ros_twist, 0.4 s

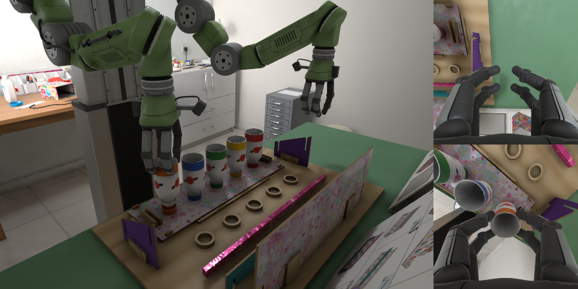R 385 -166 979, 0 1 -100, 62 -78 0, 34, tips 19 -25 146, 18 25 146, -18 25 146, -18 -25 146. L 467 339 999, 0 0 -100, 0 100 0, 19, tips 18 18 146, 18 -17 146, -18 -18 146, -18 17 146. Base. Camera 841 -478 1257, -64 66 -40, 72 70 -1

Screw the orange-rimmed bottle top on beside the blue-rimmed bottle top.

right_twist: {linear: {x: -0.001, y: -0.001, z: -0.011}, angular: {x: 0.00, y: 0.00, z: 0.00}}
right_gripper: {position: 0.019}
right_thumb: {thumb_x: 0.000, thumb_y: -0.003, thumb_z: 0.003}
right_index: {index_x: 0.000, index_y: 0.003, index_z: 0.003}
right_middle: {middle_x: 0.000, middle_y: 0.006, middle_z: 0.003}
right_ring: {ring_x: 0.000, ring_y: -0.004, ring_z: 0.003}
left_twist: {linear: {x: -0.001, y: 0.000, z: 0.000}, angular: {x: 0.00, y: 0.00, z: 0.00}}
left_gripper: {position: 0.019}
left_thumb: {thumb_x: 0.000, thumb_y: 0.000, thumb_z: 0.000}
left_index: {index_x: 0.000, index_y: 0.000, index_z: 0.000}
left_middle: {middle_x: 0.000, middle_y: 0.000, middle_z: 0.000}
left_ring: {ring_x: 0.000, ring_y: 0.000, ring_z: 0.000}
cmd_vel: {linear: {x: 0.000, y: 0.000}, angular: {z: 0.000}}
